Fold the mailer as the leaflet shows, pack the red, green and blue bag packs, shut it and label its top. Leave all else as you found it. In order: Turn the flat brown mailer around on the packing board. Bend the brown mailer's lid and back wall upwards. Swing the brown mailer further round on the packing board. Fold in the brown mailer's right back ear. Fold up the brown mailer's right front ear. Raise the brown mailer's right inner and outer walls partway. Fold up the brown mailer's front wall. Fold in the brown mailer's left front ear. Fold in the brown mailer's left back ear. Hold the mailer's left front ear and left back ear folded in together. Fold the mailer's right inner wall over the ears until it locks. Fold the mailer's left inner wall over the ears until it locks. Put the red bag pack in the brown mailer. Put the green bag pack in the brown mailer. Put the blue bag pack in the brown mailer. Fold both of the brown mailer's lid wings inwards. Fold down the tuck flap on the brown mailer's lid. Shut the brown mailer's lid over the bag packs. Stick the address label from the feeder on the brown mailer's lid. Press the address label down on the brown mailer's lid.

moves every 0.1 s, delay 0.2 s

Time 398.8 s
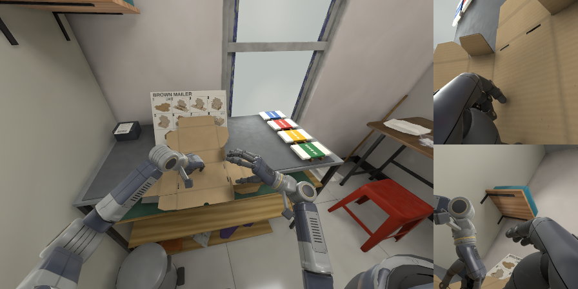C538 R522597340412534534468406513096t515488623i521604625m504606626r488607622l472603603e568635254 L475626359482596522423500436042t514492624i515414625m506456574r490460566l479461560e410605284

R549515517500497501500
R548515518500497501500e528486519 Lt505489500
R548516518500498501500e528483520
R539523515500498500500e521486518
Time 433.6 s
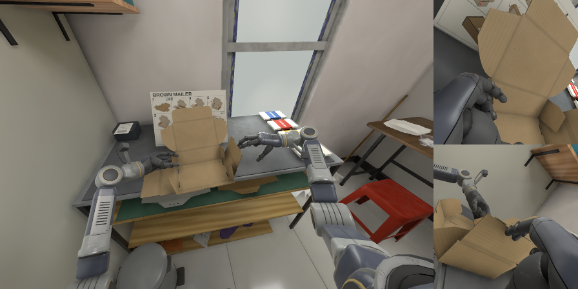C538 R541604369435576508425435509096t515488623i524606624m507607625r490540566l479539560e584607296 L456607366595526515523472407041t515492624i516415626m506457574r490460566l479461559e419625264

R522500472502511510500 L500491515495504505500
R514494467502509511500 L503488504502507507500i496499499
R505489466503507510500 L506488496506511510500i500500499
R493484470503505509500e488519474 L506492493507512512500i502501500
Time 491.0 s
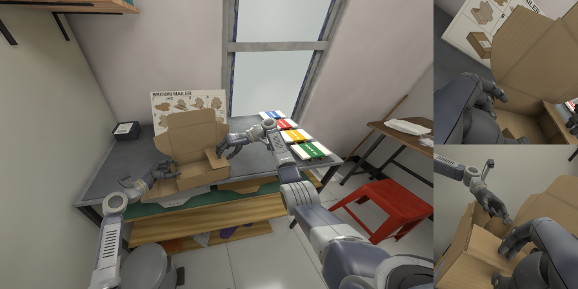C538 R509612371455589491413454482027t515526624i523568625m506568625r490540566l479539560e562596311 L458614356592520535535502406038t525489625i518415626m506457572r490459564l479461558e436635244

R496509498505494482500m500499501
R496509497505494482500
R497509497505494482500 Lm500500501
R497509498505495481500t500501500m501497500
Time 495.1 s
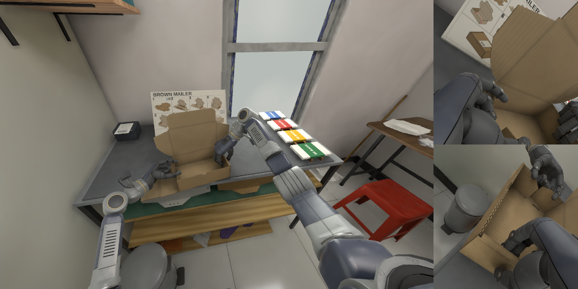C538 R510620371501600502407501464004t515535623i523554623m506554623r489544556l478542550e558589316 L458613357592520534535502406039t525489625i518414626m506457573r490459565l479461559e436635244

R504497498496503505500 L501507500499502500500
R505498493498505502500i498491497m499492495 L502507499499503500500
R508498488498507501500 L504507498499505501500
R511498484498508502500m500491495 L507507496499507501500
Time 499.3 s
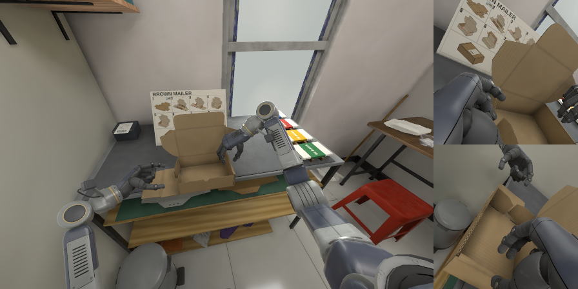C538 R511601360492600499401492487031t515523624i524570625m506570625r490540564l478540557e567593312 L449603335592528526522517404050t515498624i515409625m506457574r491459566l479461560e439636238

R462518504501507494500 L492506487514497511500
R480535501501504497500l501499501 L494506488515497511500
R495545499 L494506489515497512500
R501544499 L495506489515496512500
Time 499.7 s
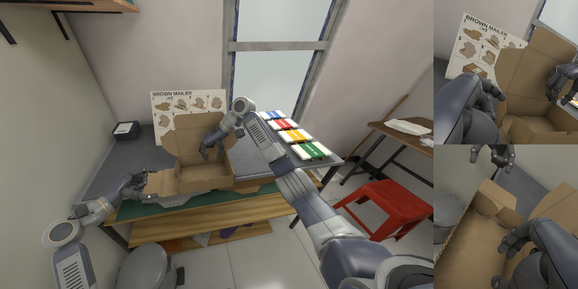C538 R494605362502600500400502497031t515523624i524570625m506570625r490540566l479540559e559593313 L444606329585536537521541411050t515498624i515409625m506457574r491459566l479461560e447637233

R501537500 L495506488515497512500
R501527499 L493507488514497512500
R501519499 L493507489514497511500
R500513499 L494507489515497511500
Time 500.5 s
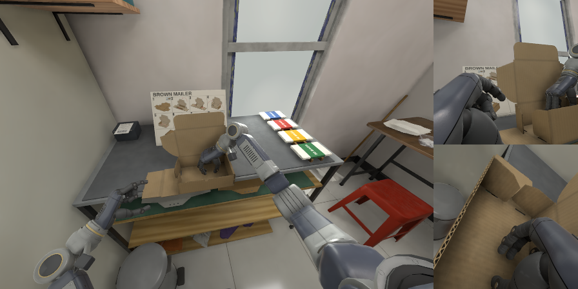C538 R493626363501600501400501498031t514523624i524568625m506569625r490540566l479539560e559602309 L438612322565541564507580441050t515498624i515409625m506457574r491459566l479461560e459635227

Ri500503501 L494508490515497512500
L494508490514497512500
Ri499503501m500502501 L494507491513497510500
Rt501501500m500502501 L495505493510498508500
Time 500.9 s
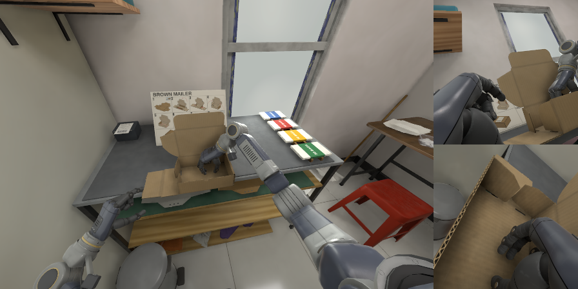C538 R493626363501600501400501498030t515524625i524569625m506569625r490540566l479539560e559602309 L434615318555536575494592461050t515498624i515409625m506457574r491459566l479461560e462635227

Ri499504501 L497503496506499506500
Rm501503501 L499502499
hold
L500500501500500500500
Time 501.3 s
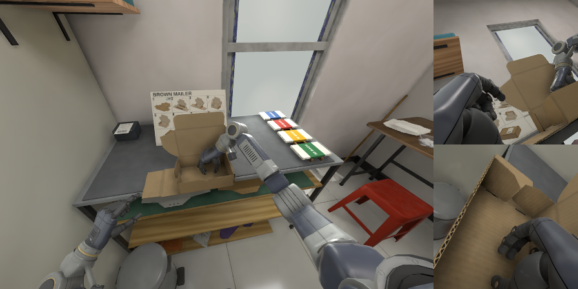C538 R493626363501600501400501498030t515524625i524569625m506569625r490540566l479539560e559602309 L432617315549531581485595473050t515498624i515409625m506457574r491459566l479461560e463635227

hold
Ri500504502m500503501
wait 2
Rt501501500i501505501
Ri501506501
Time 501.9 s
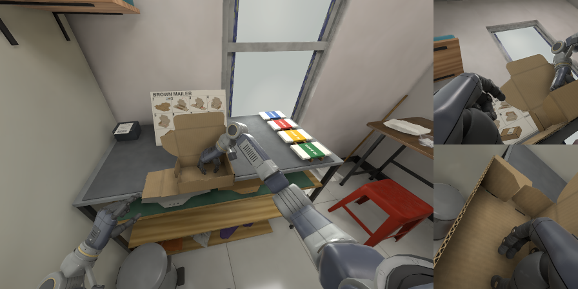C538 R493626363500600501400500498031t515523625i523568626m507571626r490540566l479539560e559602309 L432617315549531582485595473050t515498624i515409625m506457574r491459566l479461560e462635227

hold
Ri501506501
hold
Ri501507501m499501501
Lt500501500i501498500m500500503
Rm499500501 Lt500505500i504493500m499496520
Rm499500500 Lt500511500i506491500m498475542
Ri501507501 Lt500512499i506491500m500451545
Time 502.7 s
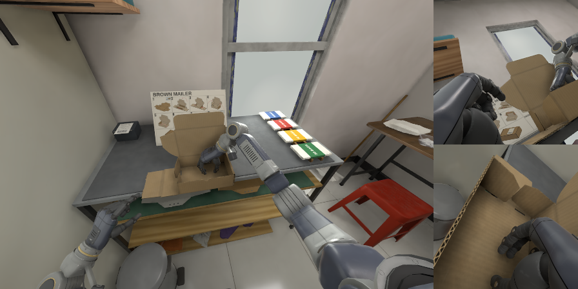C538 R493626363500600501400500498031t515524625i523569625m506571626r490540566l479539560e559602309 L432617315549531581485595473052t515499624i516406625m506457580r491459566l479461560e462635227

Rm500499500 Lt500509499i505495500m501443529
Ri501507501 Li503495499m502467509
Lm501481500
Rt500501499
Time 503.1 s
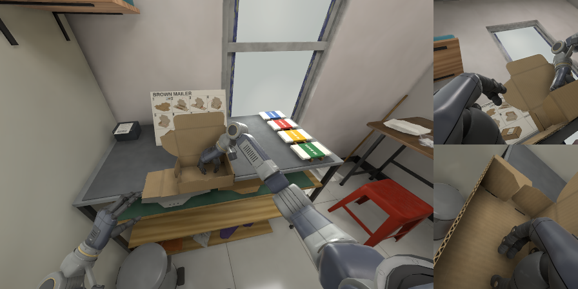C538 R493626363501600501400501498031t515524624i524569625m506571625r490540566l479539560e559602309 L432617315549531581485595473096t515511623i523397625m506401626r491459566l479461560e462635227

Ri501508501
hold
Rt500501500i500506501 L502499505500501501500t500488501i500507501m500508500
Rt500504500i500500501m500498500r500500499l500500499 L507497517499503504500t500484501i500512501m500512500
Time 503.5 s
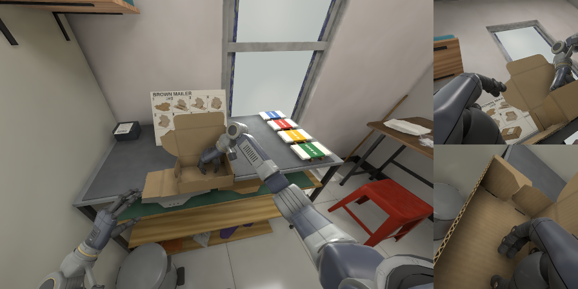C538 R493626363500600501400500498032t515523624i524569625m506571625r490540566l479539560e559602309 L432617315549531581485595473096t515512623i523394624m506394625r491459566l479461560e462635227

Rt500509499i499497500m500496499r500500497l500500497 L513495530499505507500t500485501i500513501m500511500
Rt501511498i499496499m500495498l501500497 L519494541499507509500t500495500i500511500m500512500
Rt501510498m500496499r500500497 L522493547498508511500t500496500i501500500m500501500
Rt500504499i500498500m500499500r500500497l501501497 L523492550498508512500t500485500i500504500m500506500r500500498l500500499
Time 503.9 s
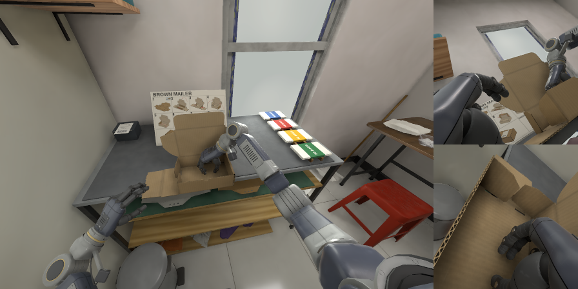C538 R493626363500600501400500498025t515527623i523568625m506567624r490540564l479539557e559602309 L438615327552537577474593473073t515496624i523409626m506407626r491459566l479461560e453636230

Rt500499501i500500501m500501501 L524491550498508512500t500498500i500499500m500501500r500501500l500501500
Rt500497501m500502501r500500497 L524491549499508512500t500491500i500506500m500507499r500500499l500500499e455492536
Rt500496501i500501501m500502501r500501499l500501499 L525492547499508511500t500505500i500502500m500502500r500500501l500500501e459488539
Rl500500501 L526493542498507510500t500504500e468485539
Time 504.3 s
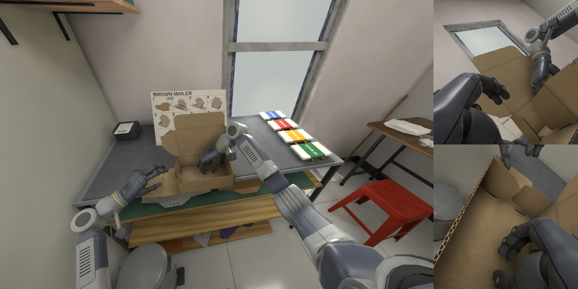C538 R493626363500600500400500498021t516531623i523567624m506567624r490540561l479540554e559602309 L448612348554548569455586475062t515489625i524411626m506412625r491460565l479461559e434635243

Rt499495501i500502501m500502501r500501501 L528494531499505508500e482488530
Rr500500502l500499502 L529497513e497496512
Rt499495501m500503501r500500502l500499502 L527499501
Rr500500502 L522499499
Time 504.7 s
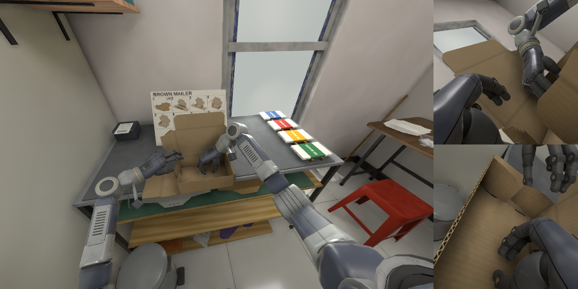C538 R493626363500600500400500498021t516531623i523567624m506567624r490541561l479540555e559602308 L460610361553556564443579478064t515492625i524413626m506413625r491460566l479461560e426631255

Rt500495501r500500502l500500502 L506500501
Rt500495501 L478501502
L465500502
Ri501502501r500500501 L478499501
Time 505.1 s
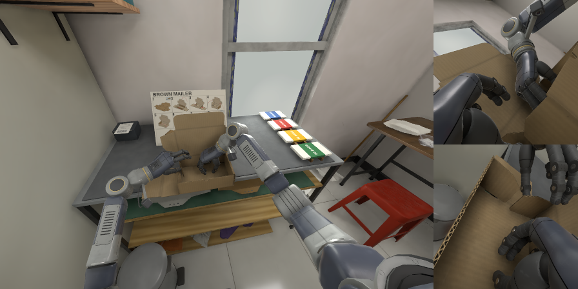C538 R493626363500600501400500498023t515530623i523567624m506567624r490541564l478539558e559602308 L461610361553555564444580478065t515493625i524413626m506413626r491459566l479461560e426631255

hold
L501500501500500501500
hold
L501500500
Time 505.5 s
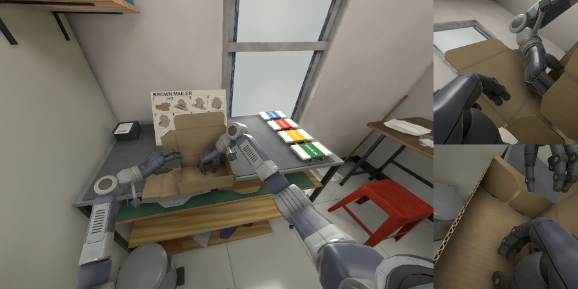C538 R493626363500600501400500498024t516529623i523567624m506568624r490541565l478539558e559602308 L455610361553555564443579478065t515493625i524413626m506413626r491459566l479461560e424630256

L499501495500499499500t500493500i500506500m500508500
Rl500500501 L494503486500497497500t500489500i500510500m500512500
L488506474501495494500t500489500i500510500m500512500
L482509463502493490500t500490500i500512500m500513500
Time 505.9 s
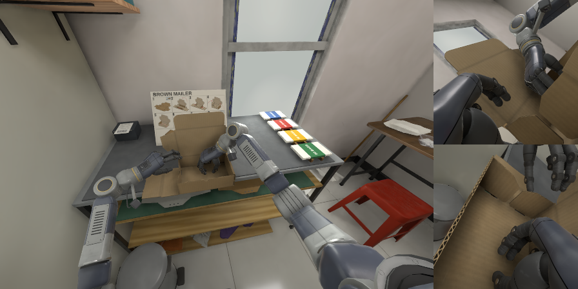C538 R493626363500600501400500498024t516529623i524567624m506568624r490541565l478539558e559602308 L454611359553554565445581477053t515487625i524419626m506420626r491459566l479461560e426631253

L479510456502492488500t500490500i500506500m500506500
L479511454502491488500t500497500i500507500m500506500
L479511454502491489500t500496500
L478511454501491489500t500498499i500504499m500503499l500500499
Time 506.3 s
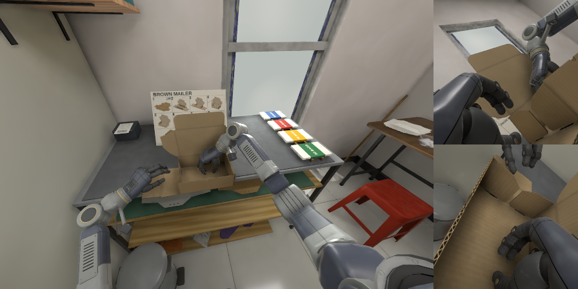C538 R493626363500600501400500498024t516529623i524567624m506568624r490541565l478539559e559602309 L444615339552542575465590474031t515476625i524430626m506432626r491459566l479461560e442637236

L479514455501492489500t501492498i500505498m500504498r499500498l500500498
L482520459502493490500t500499500i500501500m500499500r499500500l501500500
L487528467501495492500m500499501
L493536478500497495500m500498501r500500501l500500501
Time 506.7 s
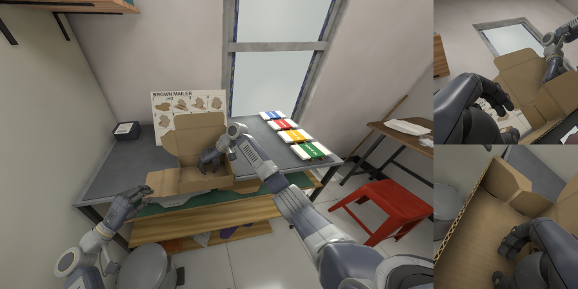C538 R493626363500600501400500498024t516529623i524567624m506568624r490541565l478539559e559602309 L436620322548534581481594473022t515471624i524435625m506435624r490460565l479461559e460635227

L497540487
L500541493
L501539497500500500500
L501535499
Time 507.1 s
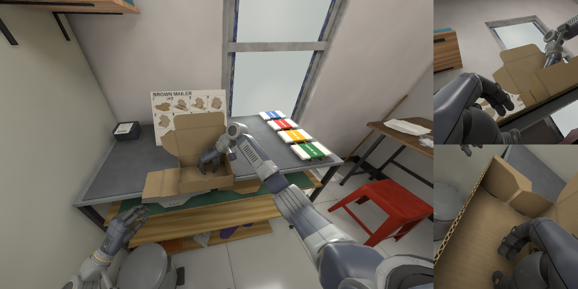C538 R493626363500600501400500498024t516529623i524567624m506568624r490541565l478539559e559602309 L434637315547531583486595472026t515474624i524433626m506433625r490460566l478461560e464634226

L500529503
L498521511
L497512517
L496503520
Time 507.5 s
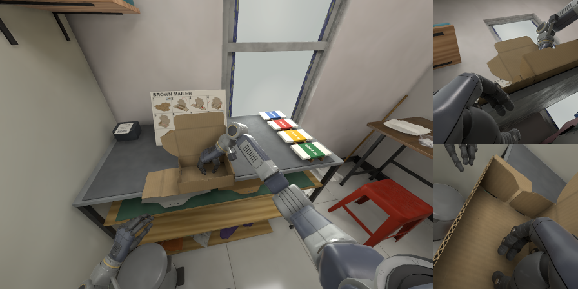C538 R493626363500600501400500498024t516529623i524567624m506568624r490541565l478539559e559602309 L434650317547530583486595473026t515474624i524433626m506433625r490460566l478461560e460635228

L497496521
L497493520
L497493517
L497494514
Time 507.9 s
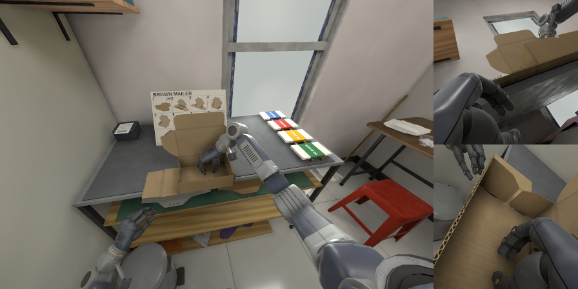C538 R493626363500600501400500498024t516529623i524567624m506568624r490541565l478539559e559602309 L432649326547531582486595472026t515474624i524433626m506433625r490460566l478461560e454636230

L498492509500500500500
L499487503500501500500
L499481500498503501500
L497473499496506503500
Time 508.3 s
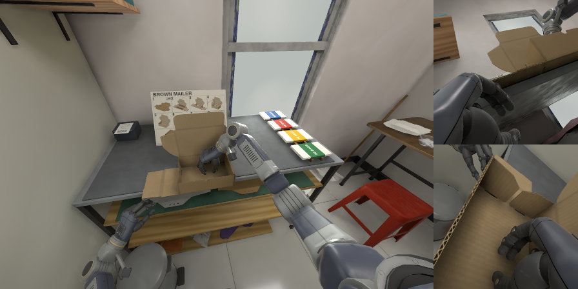C538 R493626363500600501400500498024t516529623i524567624m506568624r490541565l478539559e559602309 L431645330548531582486595473026t515474624i524433626m506433625r490460566l478461560e451637231

L495467501495510504500
L496466504493513505500
L498466507492514506500
L501467510492515507500e463497518
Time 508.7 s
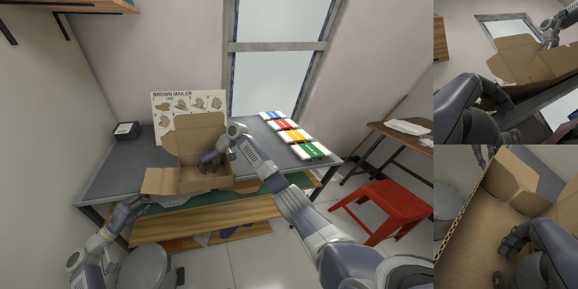C538 R493626363500600501400500498024t516529623i524567624m506568624r490541565l478539559e559602309 L430633330557540572476592468026t515474624i524433626m506433625r490460566l478461560e445637235

L504468513493516507500e458493520
L507470516493516508500
L511470518493515508500
L514472518494515509500m500499500
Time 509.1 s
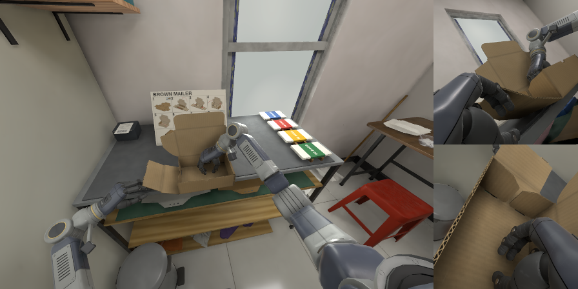C538 R493626363500600501400500498024t516529623i524567624m506568624r490541565l478539559e559602309 L431619335566554552458584466026t515474624i524433626m506433625r490460566l478461560e428634244

L517473518495515509500
L520475518495515509500
L521479517496514508500
L523484514497512507500m500498500
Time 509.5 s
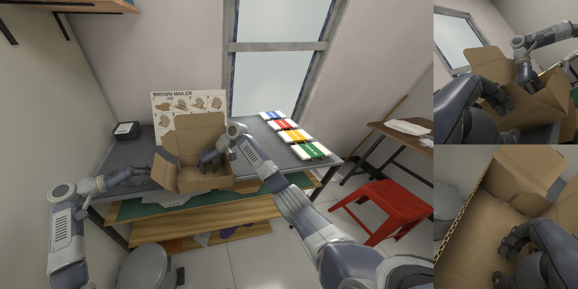C538 R493626363500600501400500498024t516529623i524567624m506568624r490541565l478539559e559602308 L438608342568567531440574471026t515474625i524433626m506433625r490460566l478461560e414625259

L524488512498511506500
L525491510499511505500
L522493508499509505500
L517496506499507504500
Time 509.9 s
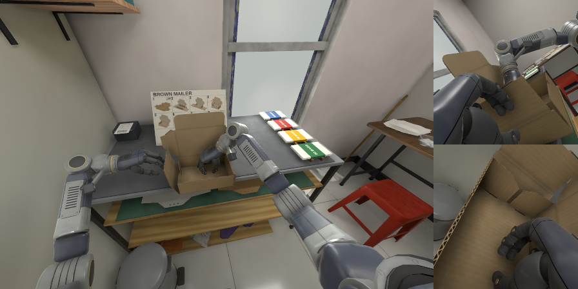C538 R493626363500600501400500498024t516529623i524567624m506568624r490541565l478539559e559602308 L448603347565574516429567480026t515474625i524433626m506433625r490460566l478461560e410616271

L511497504500504502500
L506499501500502501500m501499501
hold
L501500500
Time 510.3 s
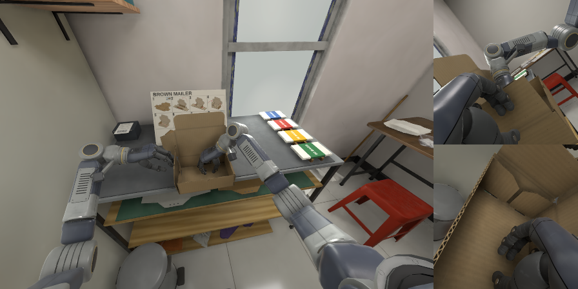C538 R493626363500600501400500498024t516529623i524567624m506568624r490541565l478539559e559602308 L453602348563577511425564485026t515474625i524433626m506432625r490460566l478461560e410613275

hold
hold
Lm499499500
hold
Lm499500500
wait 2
L506500501
L510501502
L515503503e502501501
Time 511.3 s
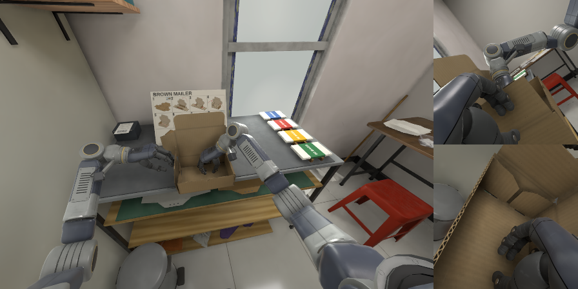C538 R493626363500600501400500498024t516529623i524567624m506568624r490541565l478539559e559602308 L453602348563577511425564485026t515474625i524433626m506433625r490460566l478461560e411613275

L518505503
L515509502
L511514502500500501500i500498500
L508518501499500505500
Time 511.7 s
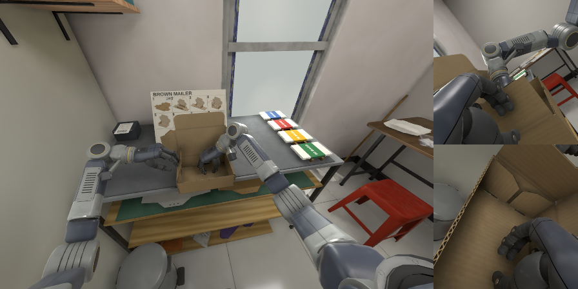C538 R493626363500600501400500498024t516529623i524567624m506568624r490541565l478539559e559602308 L459603349563577511425564485026t515474625i523434625m506432625r490460566l478461560e412614276

L506520501498500510500
L505518501497500514500
L505515501497500517500m500503499
L505512501496500519500i500501500m500505499
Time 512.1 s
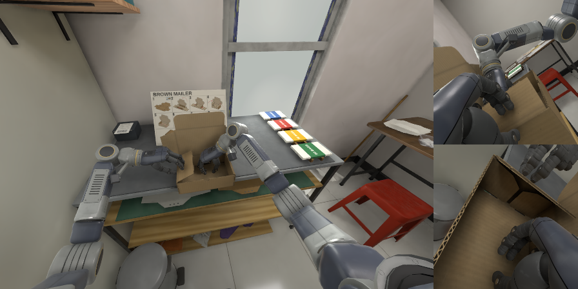C538 R493626363500600501400500498024t516529623i524567624m506568624r490541565l478539559e559602308 L461610350556582510419557484029t515474625i523432625m506429626r490460566l478461560e413614276

L505510501496500519500
L505509501496500519500m500504500
L504509501496500519500e495484512
L504509501497500519500
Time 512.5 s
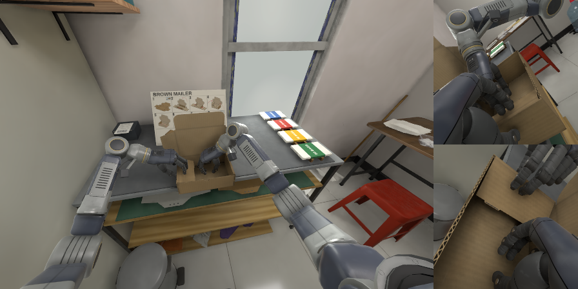C538 R493626363500600501400500498024t516529623i524567624m506568624r490541565l478539559e559602308 L463615350532594505407533482027t515474625i523432625m506432625r490460566l478461560e411609281

L504509500497500519500t500499500m501503499
L503508500496500519500
L502508500496500518500i501501500
L501507500497499515500
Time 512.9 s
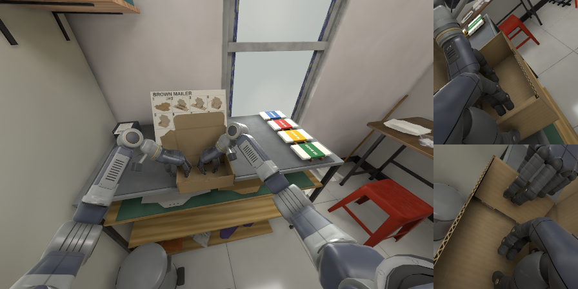C538 R493626363500600501400500498024t516529623i524567624m506568624r490541565l478539559e559602308 L463618350505600501402505481027t515475625i523433625m507433625r490460566l478461560e411602286

L501505500498500511500m499501500
L500502500499500506500i499500500
L500501500
Lm500500501
